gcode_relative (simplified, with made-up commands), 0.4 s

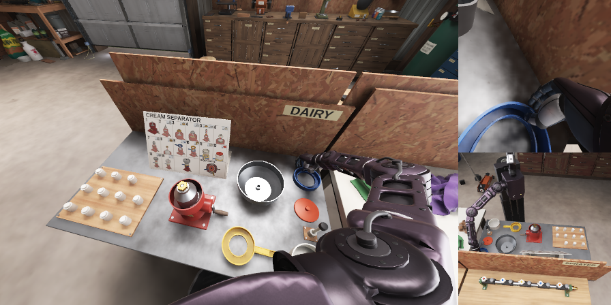R 439 -515 22, -1 0 -100, 100 0 -1, 15, tips 13 26 105, 20 53 106, 5 53 105, -8 34 56, -18 33 50. Base. Head -18 50. Camera 124 -27 682, 61 -20 -77, -31 -95 0

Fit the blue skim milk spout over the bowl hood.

G91 G1 X0.0 Y0.0 Z0.0 A0.0 B0.0 C0.0 S2.3
M100 (thumb) 0.4 5.9 0.0
M100 (index) 0.0 -6.2 0.0
M100 (middle) 0.0 -5.0 0.0
